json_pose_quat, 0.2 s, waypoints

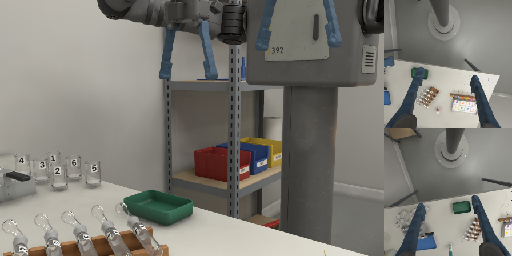R 400 -115 264, 0 0 -100, -2 100 0, 124. L 390 143 319, 0 0 -100, -2 100 0, 124. Camera 1039 463 267, -74 -65 -14, -66 75 -1
{"right": {"position": [0.400, -0.115, 0.264], "rotation": [0.000, 0.010, -1.000, -0.001], "gripper": 0.124}, "left": {"position": [0.390, 0.143, 0.319], "rotation": [0.000, 0.012, -1.000, 0.001], "gripper": 0.124}}

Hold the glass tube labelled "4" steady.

{"right": {"gripper": 0.113}, "left": {"gripper": 0.111}}
